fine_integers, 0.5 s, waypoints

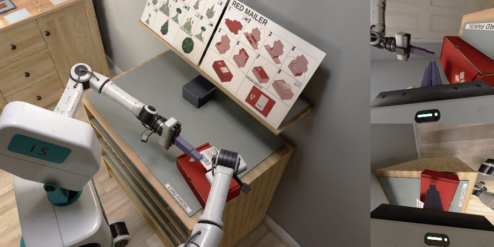R 565 -103 136, 19 21 -96, -98 -3 -20, 0. L 520 20 159, 39 -90 -18, -21 10 -97, 0. Base. Camera 188 -565 1190, 27 57 -78, 90 -44 -1
56545,-10263,13634,-20698,19717,81,0,52044,2048,15856,-6322,22041,-18998,13,0,0,0

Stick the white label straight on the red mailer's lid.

56519,-10276,13615,-20725,19690,97,0,49811,-653,15362,-4607,22203,-20754,1,-12,4,1
